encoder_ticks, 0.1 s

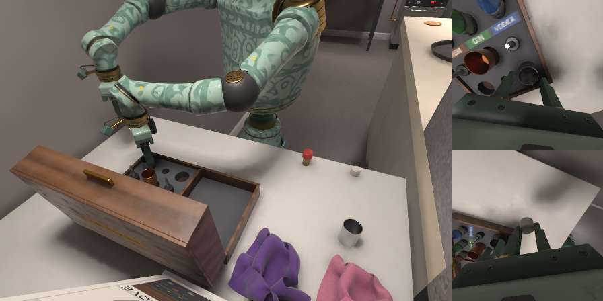R joints 98 -7 -111 44 -100 92 -137, 568 17 157, 1 -1 -100, -36 -93 1, 27. L joints 74 28 -80 76 104 -102 79, 543 170 78, 2 -1 -100, -1 -100 1, 51. Torso joints 382. Base. Camera 577 824 584, -32 -70 -64, -89 46 -5
3167,1967,780,2553,907,3099,484,27,2895,2367,1139,2916,3228,882,2946,51,382,0,0,2048

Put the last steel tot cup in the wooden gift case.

3167,1966,780,2553,907,3100,484,22,2936,2402,1136,2979,3285,833,3001,60,382,0,0,2048
